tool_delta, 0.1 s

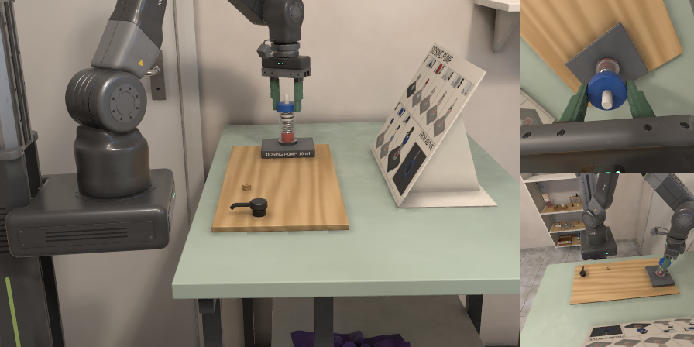R 54 345 1580, 0 100 0, -85 0 52, 49. Camera 475, -1 31 95, 100 3 0

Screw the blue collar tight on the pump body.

R501501501500500556495
